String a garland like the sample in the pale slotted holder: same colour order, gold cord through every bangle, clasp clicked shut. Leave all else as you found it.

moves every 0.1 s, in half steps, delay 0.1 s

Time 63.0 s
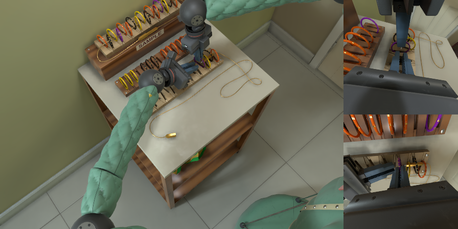C566 R521743416513598488567500574003e639683441 L518748412570543557563500422009e447711258

R501498499501500501510
R501498499500500500508
hold
hold
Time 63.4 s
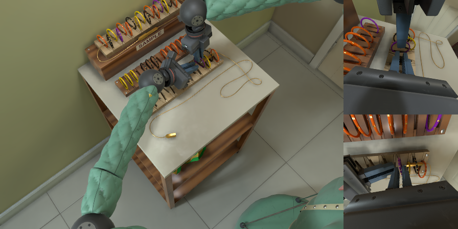C566 R521743416513598489567500574011e639683441 L518748412570543557563500422009e447711258

R501488499
R501472499
R494468514500504500500
R477474539497508497500e470496492
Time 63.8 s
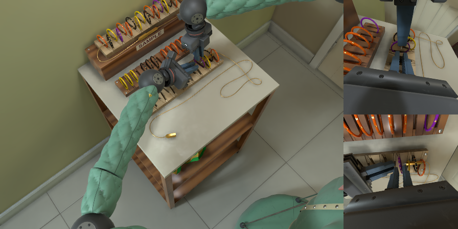C566 R520739417513598489568500574011e639681441 L518747411570543557563500422009e447711258

R462484564494512497500e453504489
R452490580493516496500e438508485
R453498581494516494500
R458500571496514496500
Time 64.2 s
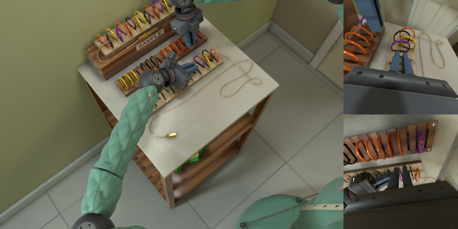C566 R510737432515597482575500566011e629681439 L517748412570543557563500422009e447711258

R472504549497510497500
R488506522
hold
R504500499
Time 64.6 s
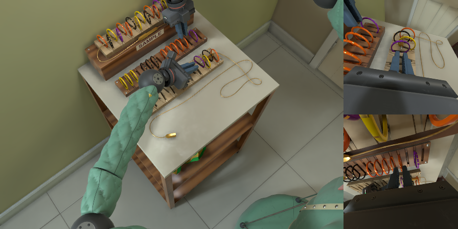C566 R506739439516597480578500563011e625683437 L518748412570543557563500422009e447711258

hold
hold
hold
R501506499 L520498514
R501516499 L536498526
